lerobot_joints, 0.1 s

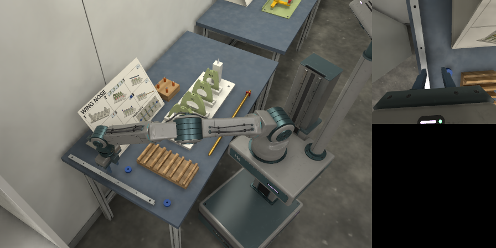R joints 20 69 -39 55 39 67 17, 610 -402 76, 0 0 -100, -94 -33 0, 38. Torso joints 530. Base. Camera 829 341 1255, -41 -47 -78, -75 66 0
{"j1.pos": 20.0, "j2.pos": 68.8, "j3.pos": -38.6, "j4.pos": 55.3, "j5.pos": 39.0, "j6.pos": 66.9, "j7.pos": 16.9, "grip.pos": 34, "t1.pos": 529.9, "forward.pos": 0.0, "left.pos": 0.0, "turn_left.pos": 0.0}

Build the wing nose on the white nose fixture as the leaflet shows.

{"j1.pos": 22.1, "j2.pos": 74.8, "j3.pos": -37.9, "j4.pos": 43.3, "j5.pos": 39.0, "j6.pos": 70.2, "j7.pos": 21.9, "grip.pos": 34, "t1.pos": 530.1, "forward.pos": 0.0, "left.pos": 0.0, "turn_left.pos": 0.0}
